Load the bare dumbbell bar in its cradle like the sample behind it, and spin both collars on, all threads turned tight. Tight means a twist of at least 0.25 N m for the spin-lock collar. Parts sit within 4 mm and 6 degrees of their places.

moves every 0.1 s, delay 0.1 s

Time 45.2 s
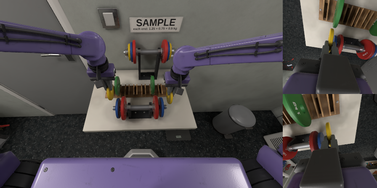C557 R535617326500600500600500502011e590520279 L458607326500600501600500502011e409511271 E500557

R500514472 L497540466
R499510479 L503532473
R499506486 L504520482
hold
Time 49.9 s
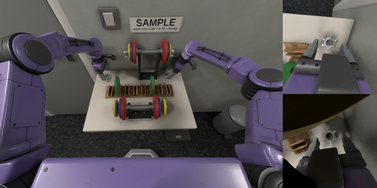C557 R544640383460591507518501598076e593568303 L436640381501600505509495599076e427543306 E500557

R499501499 L500502500499501500500
R498503499500498500500 L500505500498502500500
R496508499 L500510500496502500500
R494512499500497500500 L499514499496503500500
R494513500 L499516500496502501500
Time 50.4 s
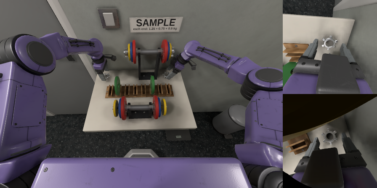C557 R543641383460591506517501599076e592569303 L436641381500600503510497599076e427546307 E500557

R494511500 L500515500
hold
R498504499500500500460 L500505500500500500460
R500501500500500500460 L500502499500500500460
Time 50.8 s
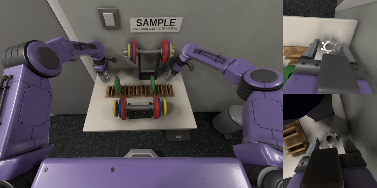C557 R542645383460591506515501599074e591570304 L436646381500600500512500599076e428549308 E500557

R500500500500500500460 L500501499500500500460
R500500500500500500490 L500500499500500500490
R500500500500500500490 L500500499500500499490
R501498499499501502490 L500498496497498498490
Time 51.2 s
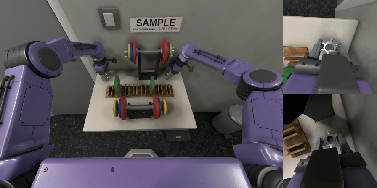C557 R541645383460591506515500599054e591570304 L436646381500600500512500599054e428549308 E500557

R502495497496503505500 L500496490494494496500
R503490492492507511500 L500491480488488492500
R505483487488512516500 L500486469482481487500
R506477479484516522500 L501480459476476483500
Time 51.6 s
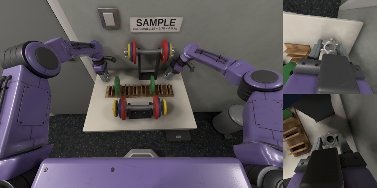C557 R542643381453588503521508598054e593571302 L436644376507599491503509600054e425549307 E500557

R507472471481518525500 L502476452472472480500
R506469461479520528500 L503473449470470479500
R506468452478521529500e551506459 L504472447469469478500e458497486
R504469443477521530500 L506471447469468478500e455496483
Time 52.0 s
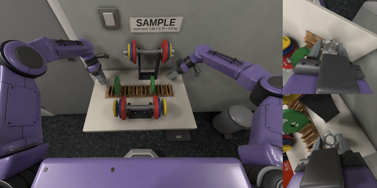C557 R544635371431572499534534588054e605572294 L437638362532589469478539590054e415547305 E500557

R502471436477521530500 L509472445468468477500
R499476431477521530500 L513475444468468477500
R495482429478521530500 L517480441468468477500
R491490429478521530500 L522487438468468478500
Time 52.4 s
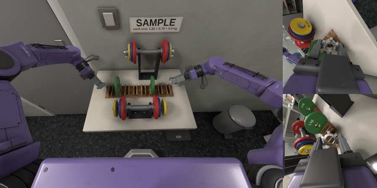C557 R544627352412548503537563568054e621574276 L440630345563566460465570562054e401546298 E500557

R488497429478521530500 L527493436468469477500
R486503431478520530500 L532499436468469477500
R485507433478520530500 L534503438468469477500
R485508440478520529500 L532504445468468478500
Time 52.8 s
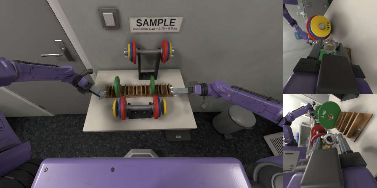C557 R541627334404524513527584547054e627576262 L447629329585540466469591529054e391546292 E500557

R486509448480519526500 L527503455469469478500
R489507460482517522500 L521501468471471480500
R491506472485514519500 L515499479475475482500
R493503483489510515500 L509499488480481486500
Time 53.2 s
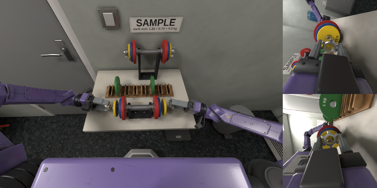C557 R536629319405502530510596525054e630578250 L455630315598512487487599491054e380553283 E500557

R495502491492507511500 L505498494486486490500
hold
L501499499496496497500
R499500499499501501500
